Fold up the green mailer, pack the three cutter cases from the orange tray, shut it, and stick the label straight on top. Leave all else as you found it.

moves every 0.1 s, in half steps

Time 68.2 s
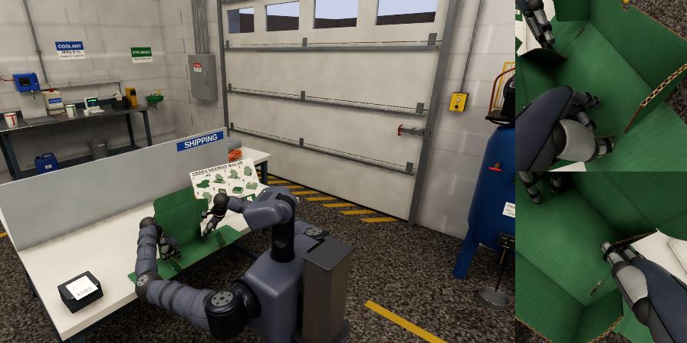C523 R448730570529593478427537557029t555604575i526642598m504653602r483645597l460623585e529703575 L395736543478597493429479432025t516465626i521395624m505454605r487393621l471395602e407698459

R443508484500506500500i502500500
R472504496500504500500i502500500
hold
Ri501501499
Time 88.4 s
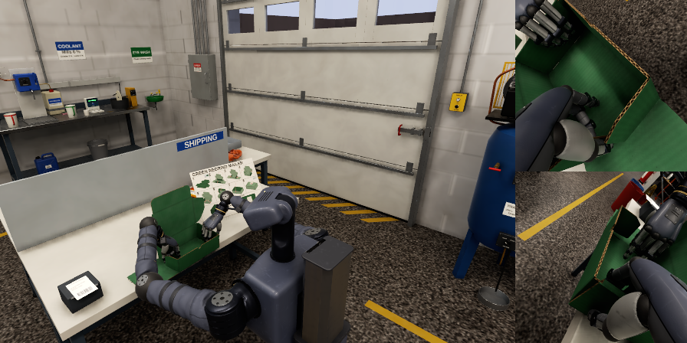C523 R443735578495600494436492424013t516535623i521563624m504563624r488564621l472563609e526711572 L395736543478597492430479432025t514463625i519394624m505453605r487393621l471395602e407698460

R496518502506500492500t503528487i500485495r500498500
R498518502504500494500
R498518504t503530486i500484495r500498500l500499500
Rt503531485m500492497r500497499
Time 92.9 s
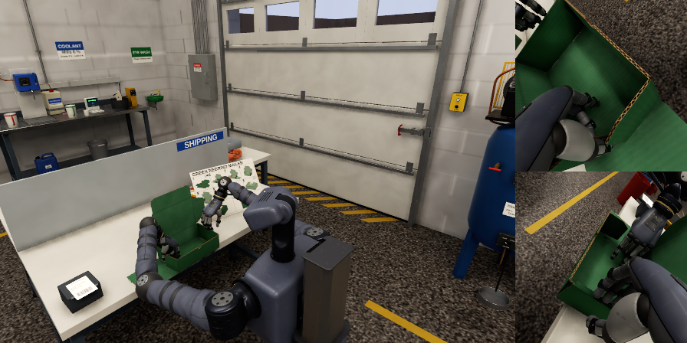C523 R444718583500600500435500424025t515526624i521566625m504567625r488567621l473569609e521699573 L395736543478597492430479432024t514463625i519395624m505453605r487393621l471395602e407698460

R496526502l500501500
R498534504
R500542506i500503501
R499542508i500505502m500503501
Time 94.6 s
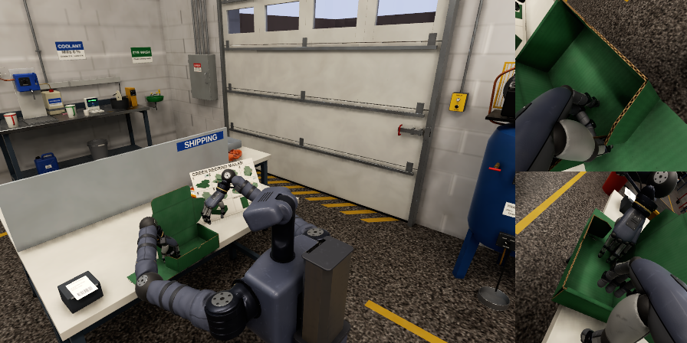C523 R446708585500600500426500433060t515509624i521585625m504585625r487585621l473586609e524696575 L395736543478597492430479432024t514463625i518395624m505453605r487393621l471395602e407699459

hold
hold
hold
R496506504
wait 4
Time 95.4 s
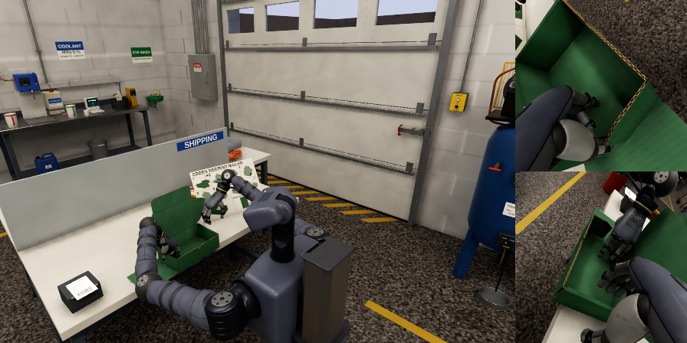C523 R446708585500600500426500433060t515509624i521584625m504584625r487585621l473586609e524696575 L395736543478597492430479432024t514463625i519395624m505453605r487393621l471395602e407699459

Le509520509
Le513528511
Le515530513
hold
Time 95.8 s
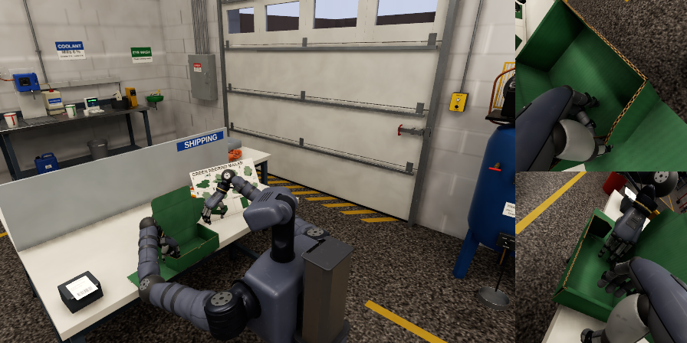C523 R446708585500600500426500433060t515509624i521584625m504584625r487585621l473586609e524696575 L395736543478597492430479432024t514463625i519395624m505453605r487393621l471395602e409702461

hold
hold
R478504503500516500500 L494522500t499498499i501500500m500505498
R458506501500530500500 L494514500t500499500i500499500m500501500
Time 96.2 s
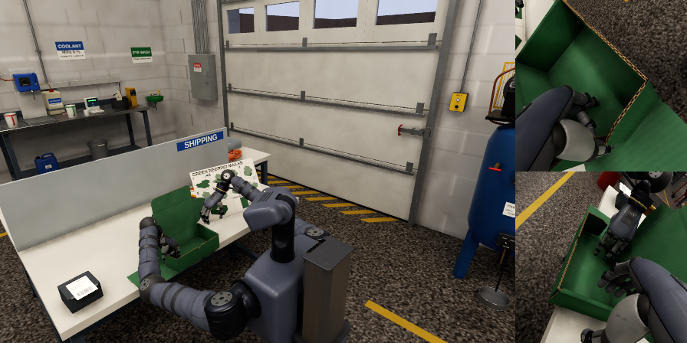C523 R443708585500600500420500439060t515509624i521584625m504584625r487585621l473586609e524696575 L395736543478597492430479432026t514465626i518395624m505453605r487393621l471395602e409703461

R450508501500536500500 L496506500t500501500m500499501
R452508499500536500500 L494496498t500501499i500498499m500497500
R466506494500536500500 L492468495498496502500t500502499m500496501
R483504489500536500500 L490436495502492498500t500509499i501500500m499490506
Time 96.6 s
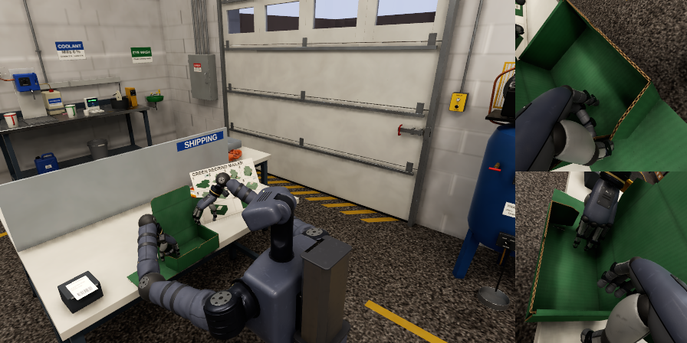C523 R435710585501600500408501460060t515509624i521584625m504584625r487585621l473586609e521697573 L393733542478597490431477431029t514466625i518393623m505451605r487393621l471395602e409701462

R489504485500538500500e518510505 L490418493504490496500t501522499m499481514
R489504485500538500500e518508505 L489422489504490496500t501524499i502501500m499478514
R487506485500536500500 L487438479504488494500i502501501m500477511
R485506487500536500500 L486456465507484490500m500484506
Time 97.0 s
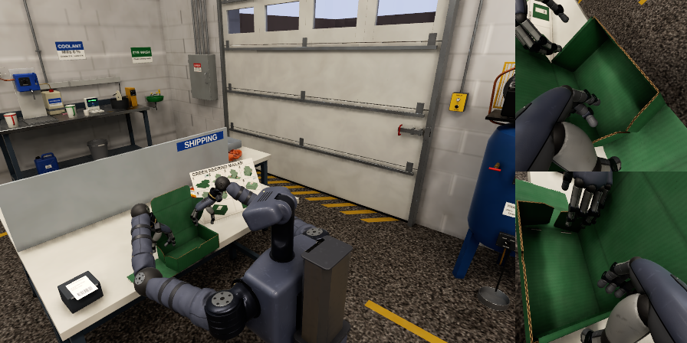C523 R432711581501600500400501491060t515509624i521584625m504584625r487585621l473586609e524699574 L391715539483598492437483424068t515491624i521393624m504422623r487393621l471395602e407694460

R483504487500538502500 L485474447509482489500t500502500m500490503
R483504485500538500500 L488490433511482489500m500495501
R481504485500538500500 L487498427511480489500
R481504487500538500500 L487498427509480487500i500502500
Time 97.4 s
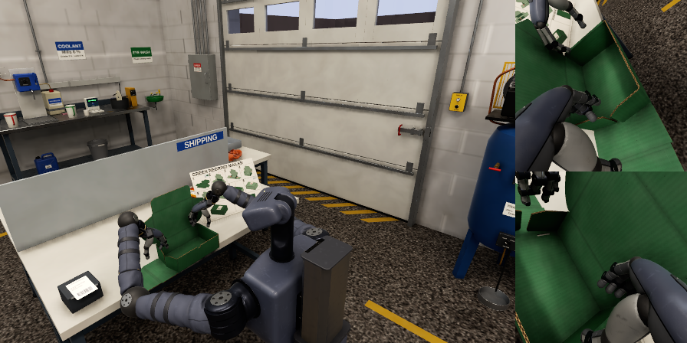C523 R428712578500600499402500520060t515509624i521584625m504584625r487585621l473586609e523700574 L388713524492600498448495415072t515492624i521394624m504415625r487393621l471395602e401700445

R483504485500536500500 L487498429509480487500i500503501r500502500l500501501
R483504487500536500500 L489498429511480487500i500505501r500504500l501503502
R485510489500534500500 L489504425513482487500i500506501r500505500l501504502
R485518489500530500500 L487516419515482489500i500506500r500506500l500504502
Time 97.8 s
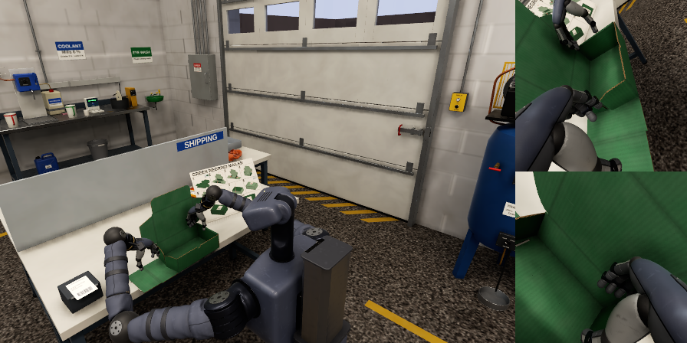C523 R424713576500600499411501545060t515509624i521584625m504584625r487585621l473586609e519700572 L386713509502600507461507408069t515492624i521401625m504415625r487398622l472399604e398708426

R489530491500524500500 L486532411519480489500i500506500r500506500l500504502
R492540494500518500500 L488544403521482491500i500506500r500506500l500504502
R494544498502516500500 L490548399522482493500i500506500r500506500l500504502
R494544498502516500500 L490546401522482493500i500506500r500507500l500505502
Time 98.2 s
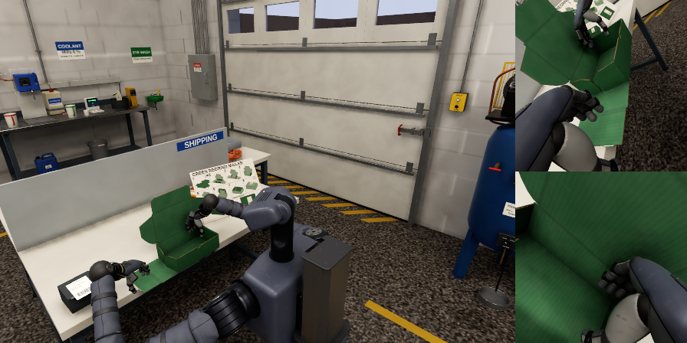C523 R422722575500600500418500558060t515509624i521584625m504584625r487585621l473586609e517703570 L383722488505597524476525406065t515492624i521409625m504415625r487406621l472404607e404718397

R494540498500514500500 L492544411520484493500i500506500r500507500l500506503e552496369
R496534498500512500500 L493540423516486493500r500507500l501507502
R496528498500510500500 L494532437512488495500
L496520466i500501500
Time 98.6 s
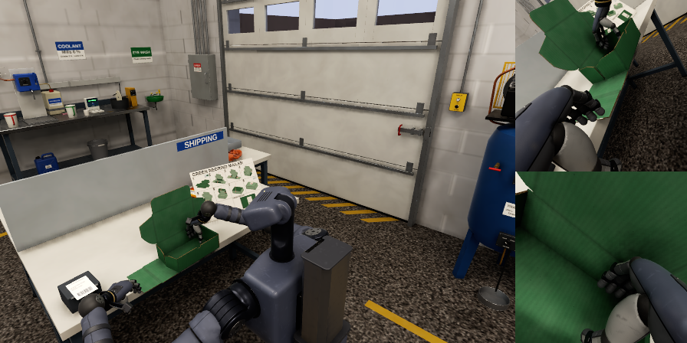C523 R421728574500600500423500564060t515509624i521584625m504584625r487585621l473586609e516707568 L382729474505593536486536408062t515492624i521414625m504415625r487413621l473412609e415716373

hold
L500504502500500500500
R502502502
hold
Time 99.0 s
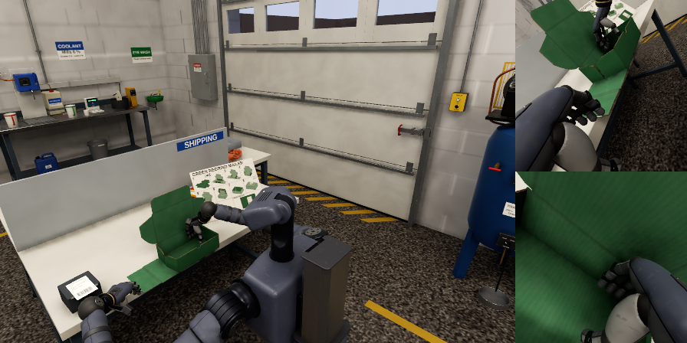C523 R421729574500600500424500564060t515509624i521584625m504584625r487585621l473586609e516707568 L382730473505593537487537408062t515492624i521414625m504415625r487414621l473412609e416717372

hold
L500500500
R502498498 L502498498
R502496496
R502496498 L502498498
hold
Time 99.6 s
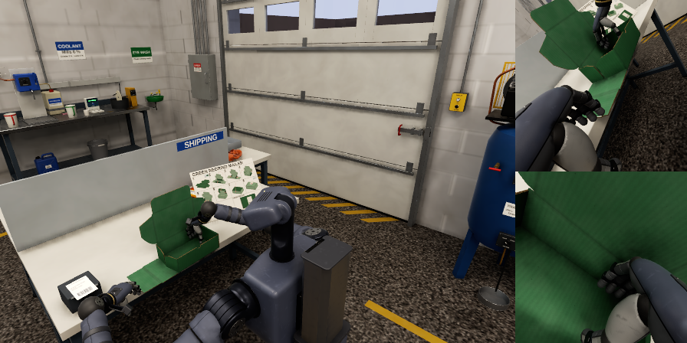C523 R421729574500600500423500564060t515509624i521584625m504584625r487585621l473586609e516707568 L382729472505593537487537408062t515492624i521414625m504415625r487414621l473412609e416716371

hold
hold
Lt508496501i501495500m500498501
Lt535478498i502477495m500484502r500494500l499499500
Lt553454484i503461487m500462497r499480500l496492497
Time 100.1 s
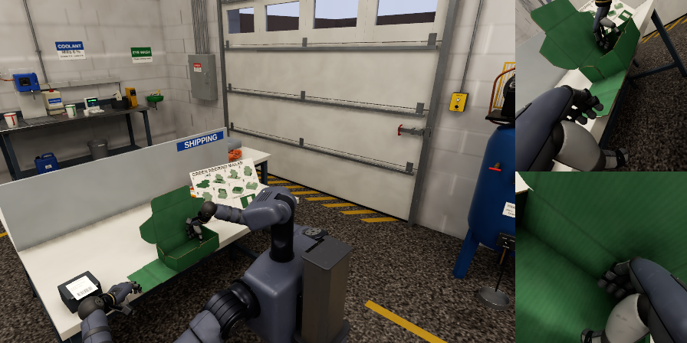C523 R421729574500600500424500564060t515509624i521584625m504584625r487585621l473586609e516707568 L382729472505593537487537408063t539480625i522399623m504404627r487410622l472411609e416716371

Lt545434466i504455477m500444483r497462492l491478489
Lt510429455i504468478m500457481r496456481l490471481
Lt487449465m501473482r497470483l492475480
Lt482473482i501493492m501488489l496487487
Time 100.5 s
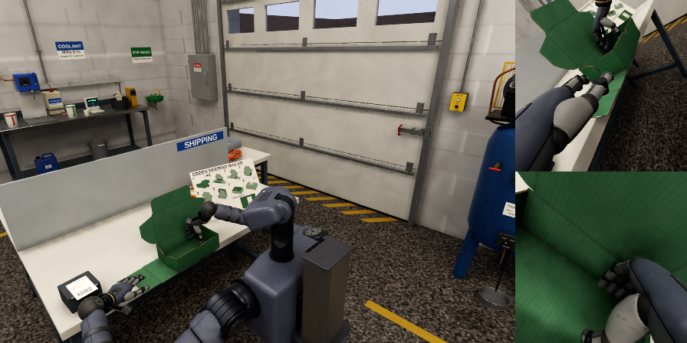C523 R421729574500600500424500564060t515509624i521584625m504584625r487585621l473586609e516707568 L382729472505593537487537408032t563402578i526359599m504350606r483363605l461380589e416716371

Lt492492495r499492492l498495494
L500502500t494497499r499493493
R500508500 L502532494502498500500t497498499i500499500
R498518502 L507574488506496498500
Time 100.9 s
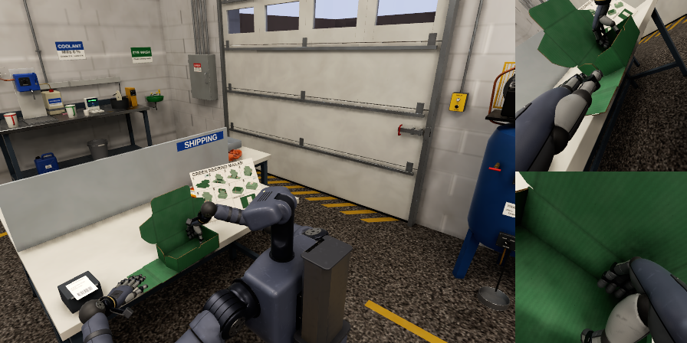C523 R421730574500600500423500564060t515509624i521584625m504584625r487585621l473586609e516708568 L382734472505592538488538408030t556396575i527356596m505347602r482355597l460377585e417717371

R498526502e504506500 L509600485508496499500
R498526502 L507604484508496499500
R498526502 L507598486506496498500t501500500
R498526502 L509592489506496500500e540544499
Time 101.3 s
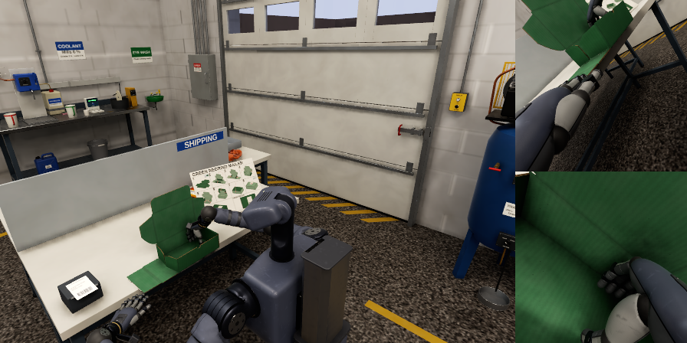C523 R421736574500600500424500564060t515509624i521584625m504584625r487585621l473586609e517710568 L384756469505590544491544411030t557396574i527356597m505347602r482355597l460377585e428730369

R500520502 L508564503t499500500
R500514500 L505524522t497499500
R500510500 L502500532500500500500t496499500
R500510500 L504498534t499499500
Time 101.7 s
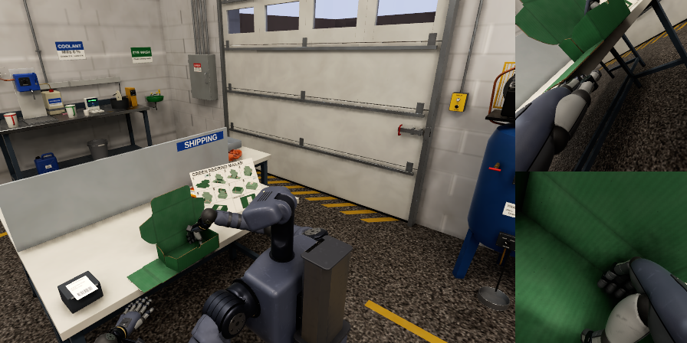C523 R421738574500600500424500564060t515509624i521584625m504584625r487585621l473586609e517711568 L385762473505589545491545411029t554395574i527356597m505347602r482355597l460377585e429734371

R500514500 L506498534
R500520500 L504498534
R502522500m501501501 L502486534
L498470534
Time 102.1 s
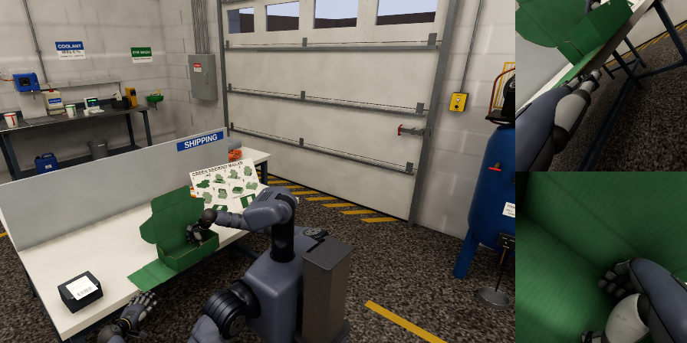C523 R421738574499600500424499564060t515509624i521584625m504584625r487585621l473586609e517711568 L386759481505589545491545411029t555396574i527356597m505347602r482355597l460377585e427735376

R502524500t500500501 L498450528
L499434520
Ri500500501 L505428518m499499499
L510430525
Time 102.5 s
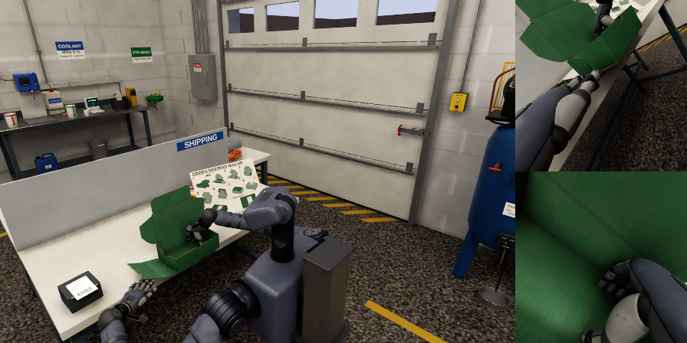C523 R421738574499600500424500565060t515509624i521584625m504584625r487585621l473586609e517711568 L387747485505589544491545411028t555396574i527356597m505348603r482355597l460377585e421731378

L514438533504502498500
Rm501501501 L513446541508508499500
Ri500500499 L511454545512514499500m500498497
L509462547516518497500i500501501m500497497
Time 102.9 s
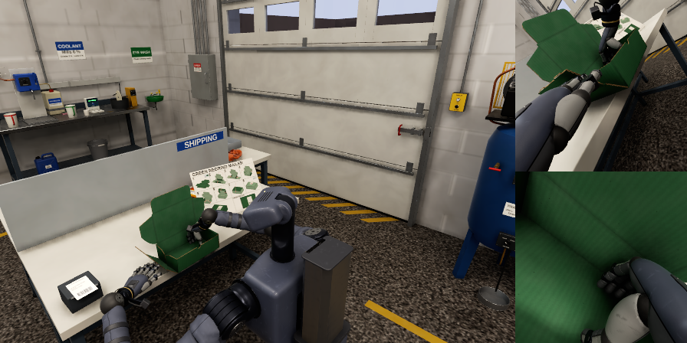C523 R421738574499600500424499565060t515509625i521584626m504584625r487585621l473586609e517711568 L390735492508587549486549414028t555396574i528357597m504348604r482355597l460377585e416730384

Rm500501501 L506476534512514497500m500497496
L503492516i499500499
L500500506m501498497
Rm500502501 Li500499499m501497496
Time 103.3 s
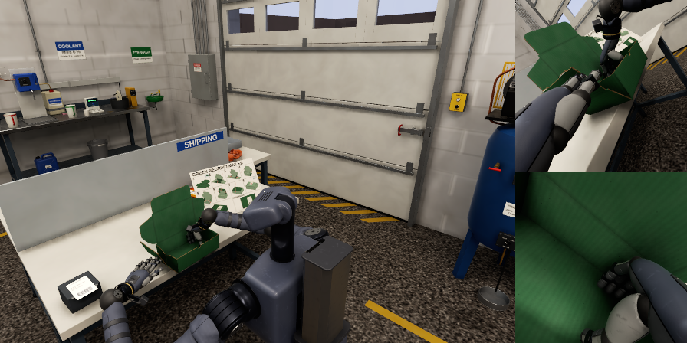C523 R421738574499600500424499564060t515509625i521584625m504584625r487585621l473586609e517711568 L391731497512584553482554418028t555396574i526357597m504347603r482355597l460377585e415732390

hold
L498502502m501497495
hold
Rt501500500 L496502504m501497495
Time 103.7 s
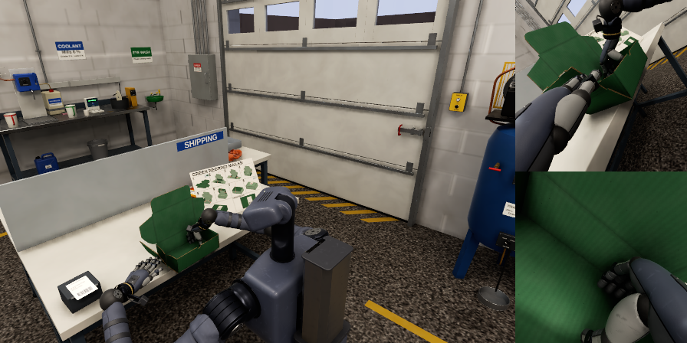C523 R421738574499600500424499564060t515509625i521584625m504584625r487585621l473586609e517711568 L391731497512584553482554418029t555396574i527356597m504347603r482355597l460377585e415732389

Lm501497494
Lm501497494
Rm500502501 Lm501497494
Lm501497493
Lt501501501i500501501m500498497
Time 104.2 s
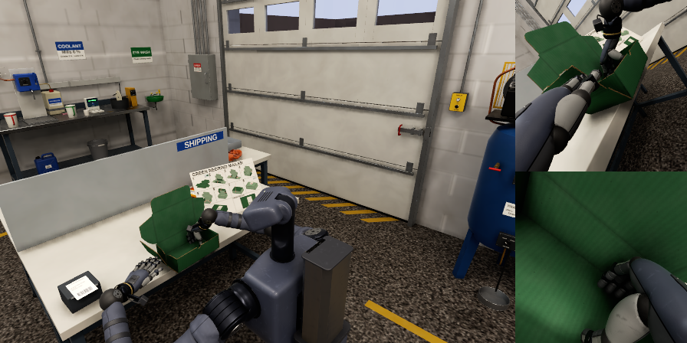C523 R421738574499600500423499564060t515509624i521584625m504584625r487585621l473586609e517711568 L391731497512584553482554418029t555396574i527356597m505346601r482355597l460377585e415732390

Lt514512507i499507507m499504503r500501501
Lt523539525i497514514m499512512r501508508l501502502
Lt509568540i495527521m500533521r503518515l504506507
Lt470587543i496527518m500533518r504523517l508512512
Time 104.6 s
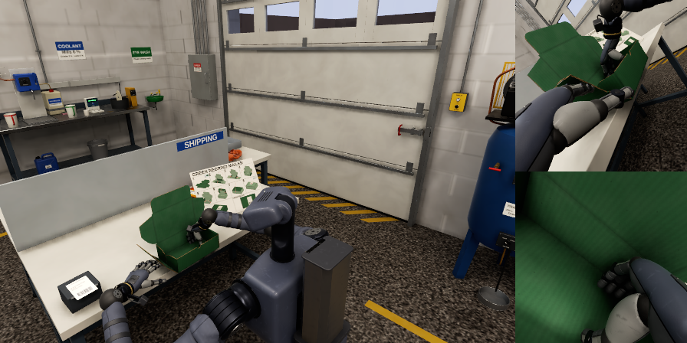C523 R421738574499600500423499564060t515509624i521584625m504584625r487585621l473586609e517711568 L391731497512584553482554418058t574447608i523378616m504370619r484368609l463381590e415732390

Lt441579525m500525510r504526515l510514513
Li499512505m500517504r502520509l507509508
Lt473524497m501514502r501512505l503503503
Lt490508498m501511502l502504503
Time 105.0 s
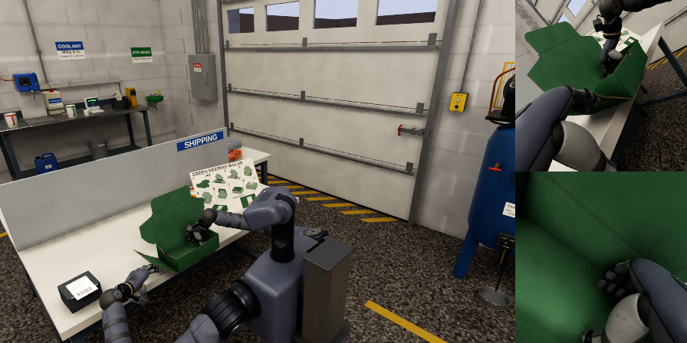C523 R421738574499600500423499564060t515509624i521584625m504584625r487585621l473586609e517711568 L391731497512584553482554418096t518511624i521394624m504395625r487392621l471393600e415732390

Rm499502501 Lt496503499i500501501m500507501l501503502
Lm500503500r500501500
Lm500500499
Lm500498500
Rt502500500m500502501 Lm500497500
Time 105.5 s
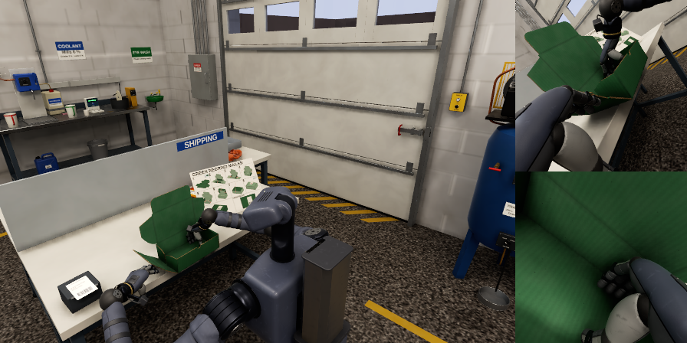C523 R421738574499600500423499564060t515509624i521584625m504584625r487585621l473586609e517711568 L391731497512584553482554418096t515512623i521394624m504398626r487393622l472397603e415732390

Lm500496500
Lm500496499
hold
Lm500497499
L499492520504504498500t500487501i500508501m500508500r500508500l500507504
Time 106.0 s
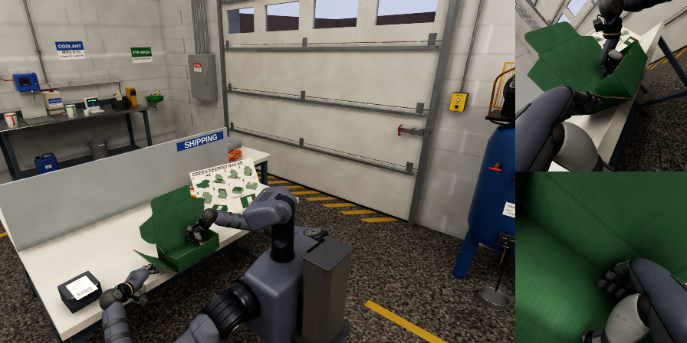C523 R421738574499600500423499564060t515509624i521584625m504584625r487585621l473586609e517712568 L391731497512584553482554418096t515512623i521394624m504394625r487393622l472397603e415732390

L499474548510508497500t500484501i500512501m500513500r500512500l500510505
Rm500502501 L502464562512512497500t500486500i500513500m500513500r500512500l500511505
L506466559512512497500t500489500i500511500m500512500r500512500l500510502
L509468555512512497500i500505500m500506500r500511500l500505501
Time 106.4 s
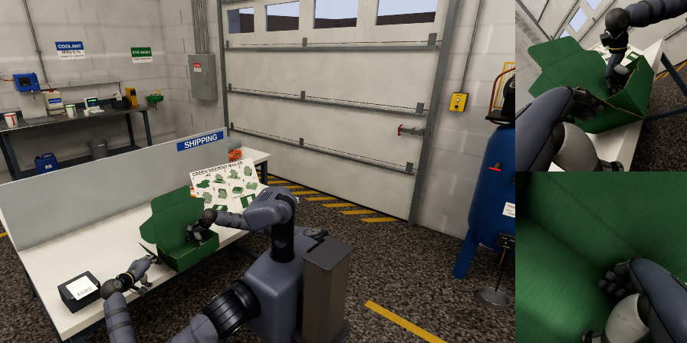C523 R421738574499600500423499564060t515509624i521584625m504584625r487585621l473586609e517711568 L392724508518579559477561424069t515494624i521410625m504410625r488408622l472411609e412734402

L510468557512514497500i500505500m500505500r500505500l500503500
L512472561512516495500t500496500i500501500m500501500r500504500
L512478563510514495500t500487499i500505500m500504500
Rt502500501 L514486563506512496500t501477497i500510499m500506499
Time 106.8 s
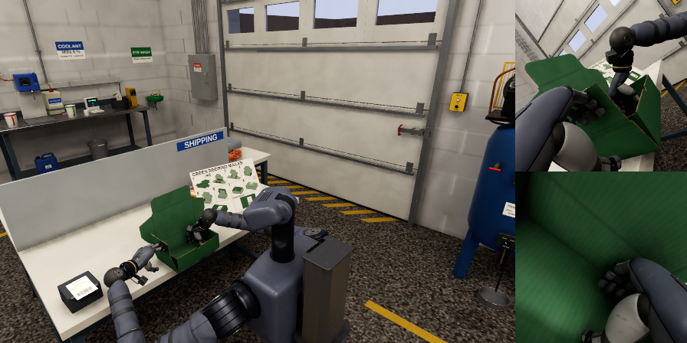C523 R421738574499600500423499564060t515509624i521584625m504584625r487585621l473586609e517711568 L395717521527573563471569433055t515486624i521417625m504415625r488416622l472414609e410734417

L518494561504512498500t500503500i500499500m500502500
L516504561500510500500
L512510561496508502500t499514501i500492500
Rt502499500 L510516557490508505500i500492500
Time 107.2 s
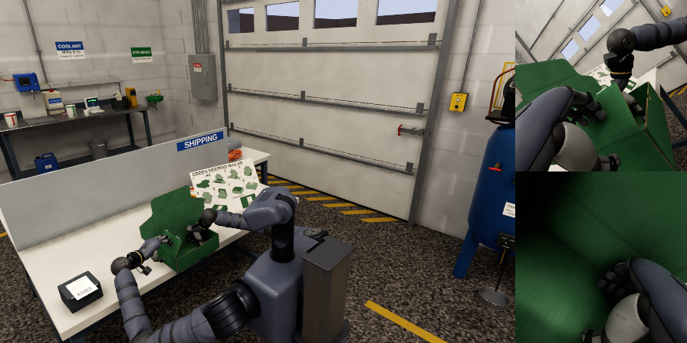C523 R421738574499600500423500564060t515510625i521584625m504585625r487585621l473586609e517711568 L399716532532572562467570436052t515486624i521421625m504417625r488416622l472414609e410732430

L511520553483506509500i500493500e489468543
L509522543479506513500
L508524531475508516500
L507524520471508516500i500502500
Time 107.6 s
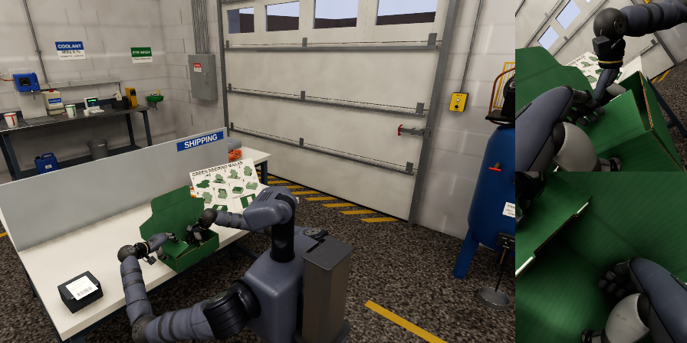C523 R421738574499600500423499564060t515510624i521584625m504585625r487585621l473586609e517711568 L401721541529583548456556429061t515492624i521413625m504418625r488416622l472414609e408724439

L507522516471508518500i500503500m500499500
L505522514471510518500t501496501m500499501
L505522510471510518500
L504518506477508515500i500501500r500503500l500502500
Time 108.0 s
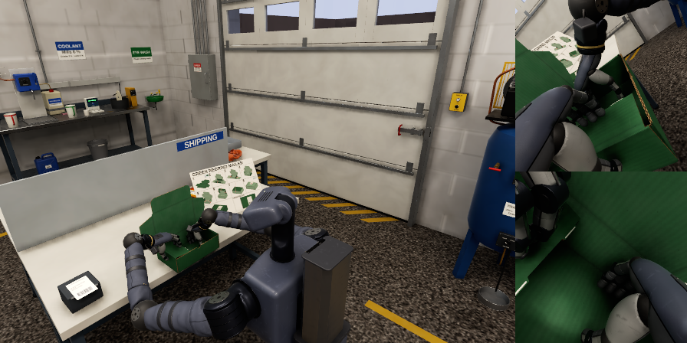C523 R421738574499600500423499564060t515509624i521584625m504584625r487585621l473586609e517711568 L402725543519595526445533423062t515493625i521416625m504416625r488416622l472414609e406715447

Rt503499500 Lt501491500i500504501m500502500r500506500l500506500
Li500504500m500503499
hold
Rt503499501
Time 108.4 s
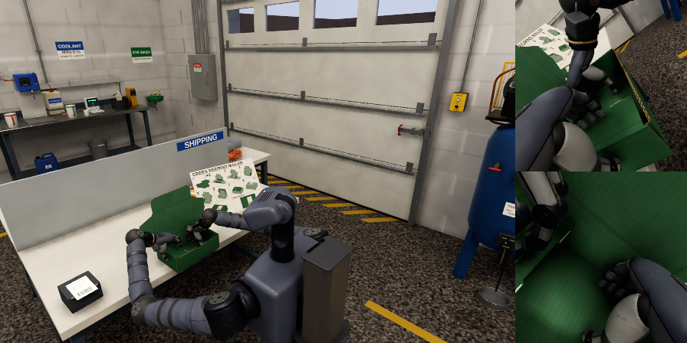C523 R421738574499600500423499564060t515509624i521584625m504584625r487585621l473586609e517711568 L402725542516596522443527423058t515491625i521419625m504417625r488422622l472420609e406713448

L500506504500500500500
L502508502496502502500
L502510498492504505500
L500516496487504509500
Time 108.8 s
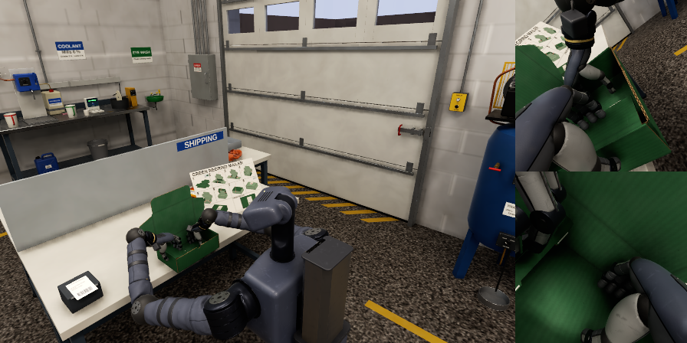C523 R421738574499600500423500564060t515510625i521584625m504584625r487585621l473586609e517711568 L402726542514597518441523423056t514489625i521420625m504418625r488422622l472420609e406712449

L498524496483504511500t501493499i500503500m500504500r500502500l500502500
L498528498483504513500i500504500
L498526500485504511500t500495500i500505500m500505500r500503500l500503500
L496524500485502509500t500495500i500505500m500504500r500504500l500503500
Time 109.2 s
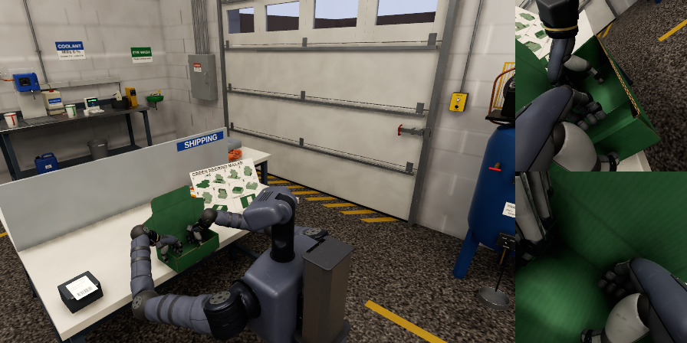C523 R421738574499600500423500564060t515510625i521584625m504584625r487585621l473586609e517711568 L402730541506600507437509423047t515484624i521423625m504421625r488424622l472422609e406710451

Rt502498500 L496524498485502511500t500495500m500504500r500504500l500503500
L496522498487504511500t500495500i500504500m500504500r500504500l500503500
L496522500487504509500t500495499i500505499r500502500l500503500
Rt502498500 L494518500490502507500t500495499i500505499m500502500r500502500l500504500
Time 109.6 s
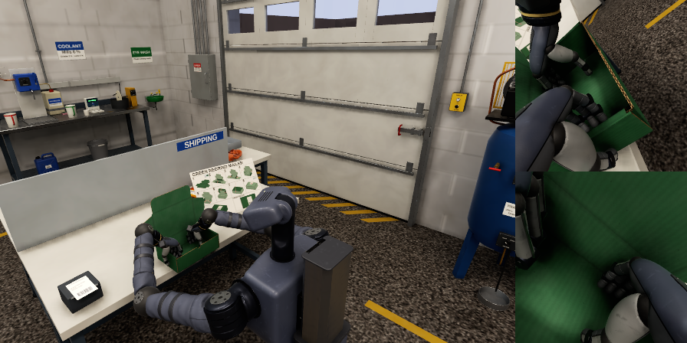C523 R421738574499600500423500564060t515509625i521584625m504584625r487585621l473586609e517711568 L401734539498600497435497424037t515479624i521427625m504426625r488428622l472426609e407708454

L494510498m500502500
L494504498t500496500i500504500m500502500l501502500
Rt502498500 Lt501494499m500503500r500502500l501502500
L496502500502500498500t501494499i500504500
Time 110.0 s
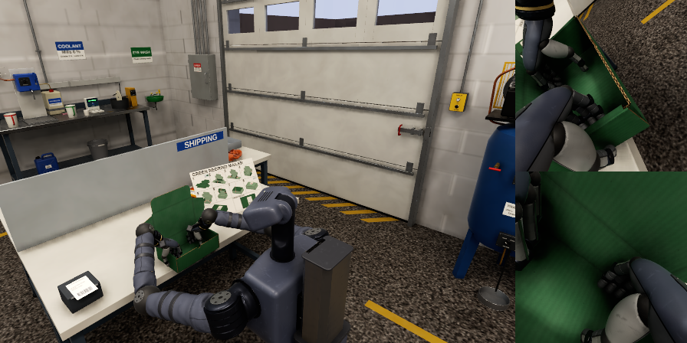C523 R421738574499600500423499564060t515509624i521584625m504584625r487585621l473586609e517711568 L401735539496600495435494424030t515474623i521429625m504428625r488430622l473430609e406708454

L496500500504500496500t500493499i500505500m500503500l500502500
L496500500508500493500t500493499i500506499m500503499r500502499l500502500
L494500498511500489500t500492499i500507499m500504500l500503500
L492498495515500487500t501490498i500508498m500505499
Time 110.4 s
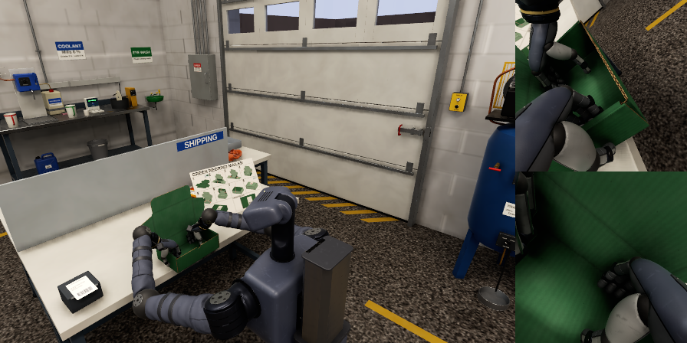C523 R421738574499600500423499564060t515509624i521584625m504584625r487585621l473586609e517711568 L400735538501600501435502424025t515471623i521431625m504431625r488432621l473432609e406710451

L492498495517500487500t501489497i500509498m500505499l500502500
L492500495515500485500t501488497i499510498m500506499r500501500l500502500
Rt502499500 L492500495515500487500t501488497i499510498l500502500
Rm499503502 L492500495513500489500t501487496i499512497m500507498l500502500
